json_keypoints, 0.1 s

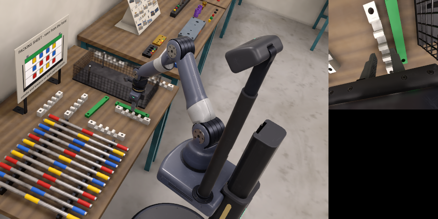R 526 -126 875, 0 1 -100, 27 -96 -1, 31. Base. Camera -265 1123 2137, 34 -69 -64, -79 -58 21
{"arm": {"points": [526.3, -126.7, 995.1, 519.1, -101.2, 875.3, 532.8, -150.5, 874.9]}, "base": [0.0, 0.0, 0.000]}

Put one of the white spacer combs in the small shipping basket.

{"arm": {"points": [525.9, -126.9, 959.0, 519.7, -101.7, 839.1, 533.4, -151.0, 839.0]}}
